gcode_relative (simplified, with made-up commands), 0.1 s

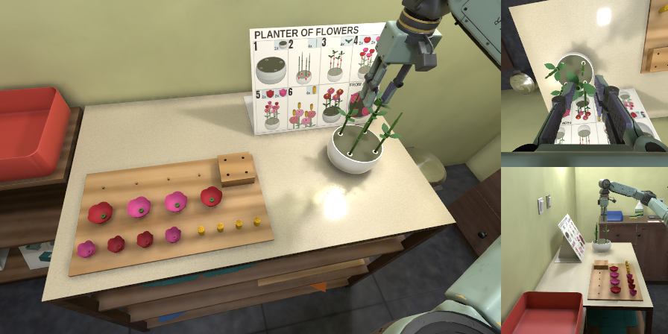R 736 -39 263, 0 0 -100, -19 98 0, 33. Base. Camera 229 197 629, 59 3 -81, 13 -99 6

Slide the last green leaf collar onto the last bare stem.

G91 G1 X-4.8 Y1.5 Z-4.0 A-2.3 B-2.2 C0.0 S30.5
